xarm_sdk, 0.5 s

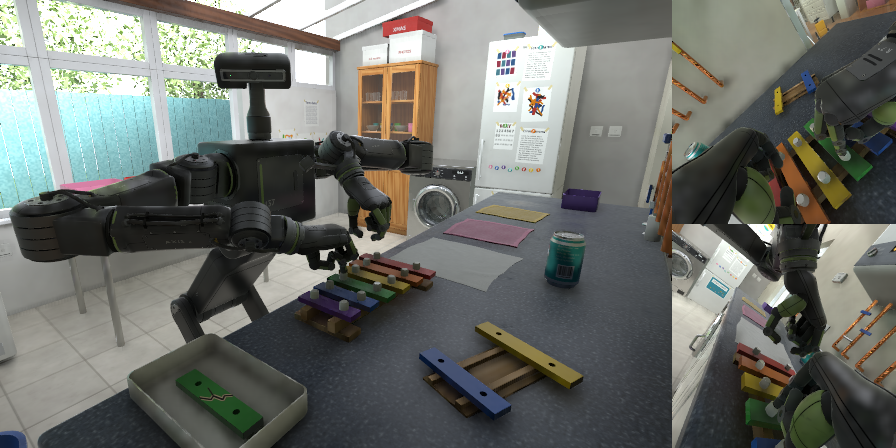R 407 -136 67, 17 45 -88, 31 82 48, 0, tips 21 44 81, 17 48 125, 6 44 74, -10 40 66, -22 38 60. L 408 -49 103, 7 -2 -100, -98 18 -8, 14, tips 17 -27 106, 17 -68 107, 6 -43 74, -10 -40 66, -21 -39 60. Base. Camera 813 -671 352, -60 75 -28, 79 62 0
right.set_servo_cartesian([407.1, -136.2, 66.6, 151.4, 0.2, 159.0])
right.set_gripper_position(0)
right.move_thumb(20.7, 44.4, 80.6)
right.move_index(17.2, 48.4, 124.7)
right.move_middle(6.0, 43.7, 74.0)
right.move_ring(-9.7, 40.3, 66.1)
right.move_little(-22.0, 38.4, 60.0)
left.set_servo_cartesian([407.9, -49.3, 102.6, -175.6, -0.5, -100.2])
left.set_gripper_position(123)
left.move_thumb(16.9, -26.6, 106.1)
left.move_index(17.2, -67.8, 107.4)
left.move_middle(6.2, -43.2, 74.3)
left.move_ring(-9.9, -40.2, 66.2)
left.move_little(-21.4, -39.5, 59.6)
base.move(0.0, 0.0, 0.0)

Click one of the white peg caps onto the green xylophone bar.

right.set_servo_cartesian([405.1, -136.2, 48.1, 151.7, 0.1, 159.1])
right.move_thumb(20.7, 44.5, 80.6)
right.move_index(17.2, 48.1, 124.9)
right.move_middle(6.1, 43.1, 73.9)
right.move_ring(-9.9, 39.6, 66.3)
right.move_little(-22.6, 38.0, 60.2)
left.set_servo_cartesian([406.9, -49.2, 102.9, -175.6, -0.5, -100.2])
left.move_thumb(16.9, -26.5, 106.1)
left.move_index(16.9, -67.6, 107.3)
left.move_middle(6.2, -43.7, 73.6)
left.move_ring(-9.9, -40.3, 66.3)
left.move_little(-21.3, -39.5, 59.4)
base.move(-0.1, 0.0, 0.0)
